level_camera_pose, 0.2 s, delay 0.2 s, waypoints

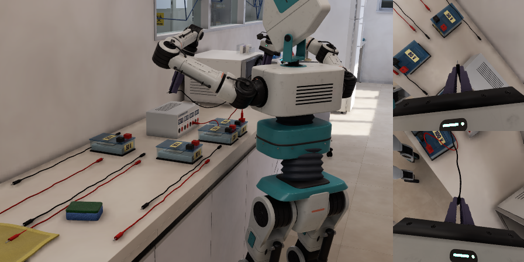R 345 371 2407, -18 98 8, -41 -15 90, 10. L -95 379 2040, -35 94 5, -50 -23 83, 10. Base. Camera 1538, 0 27 96, 100 -1 0
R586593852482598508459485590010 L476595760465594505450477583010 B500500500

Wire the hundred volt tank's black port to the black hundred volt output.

R584593851482598508460485590000 L498600768462591515472473592000
